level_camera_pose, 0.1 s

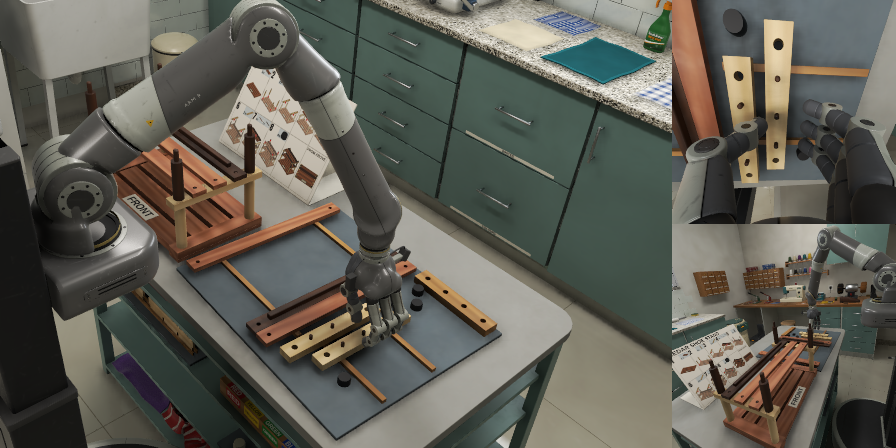R 145 1051 1092, 3 100 -4, 63 -5 -78, 44, tips 0 -35 176, 30 33 178, 0 33 178, -30 33 178. Base. Camera 1131, 4 59 81, 100 -8 0
R536763523503600496563495422044t500500500i500500500m500500500r500500500 B500500500

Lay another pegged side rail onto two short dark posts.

R536765524503600497563496423045i500501500
